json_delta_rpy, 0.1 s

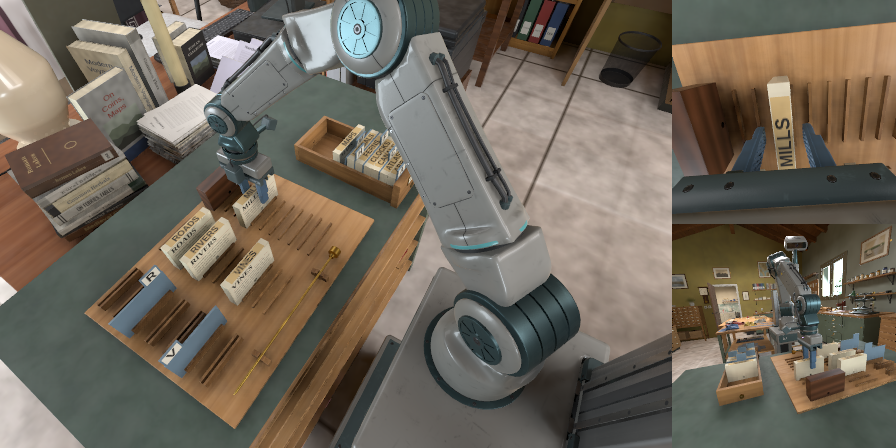R 609 -106 69, 0 0 -100, -100 1 0, 44. Base. Camera 156 260 697, 32 -50 -81, -86 -52 -2

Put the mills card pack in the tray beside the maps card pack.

{"arm": {"position": {"x": 0.3, "y": 0.7, "z": -0.7}, "grip": 0.03}}
